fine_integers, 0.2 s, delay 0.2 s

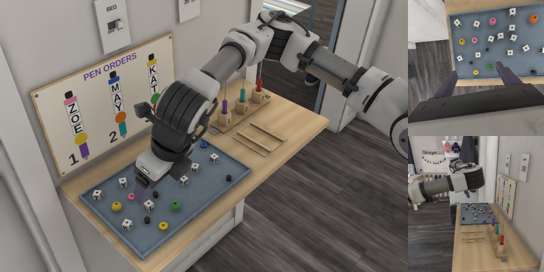R 588 375 115, 32 6 -95, 13 -99 -2, 87. Camera 170 684 670, 52 -56 -65, -73 -68 -1
58822,37526,11539,-30577,-1898,-5077,8714

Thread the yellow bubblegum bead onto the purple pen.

66282,41617,7244,-31332,15,-760,2983
